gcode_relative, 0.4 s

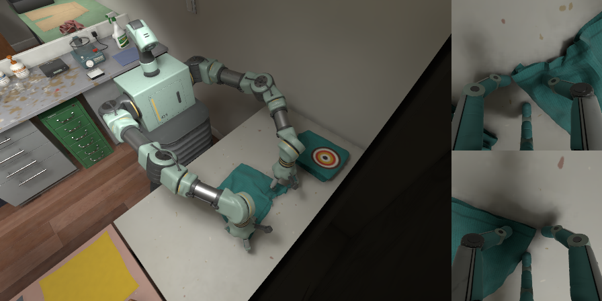R 689 -134 17, 5 3 -100, 1 -100 -3, 56, tips 0 -36 147, 31 18 146, -31 17 147. L 646 135 16, 0 -6 -100, 0 -100 6, 61, tips 0 38 147, 33 -20 147, -33 -19 147. Base. Camera 889 -347 901, -48 39 -78, 69 72 -6

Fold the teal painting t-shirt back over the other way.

T1 G91 G1 X0.2 Y0.8 Z-1.6 A-0.5 B-0.1 C0.0 S38.5
T1 M100 (thumb) 0.0 10.1 -2.9
T1 M100 (index) -12.1 -7.5 -3.6
T1 M100 (middle) 12.4 -7.0 -4.3
T2 G91 G1 X0.2 Y-0.7 Z-0.7 A0.7 B-0.1 C0.0 S47.4
T2 M100 (thumb) 0.0 -7.8 -1.5
T2 M100 (index) -8.3 5.2 -2.1
T2 M100 (middle) 8.9 5.6 -2.2
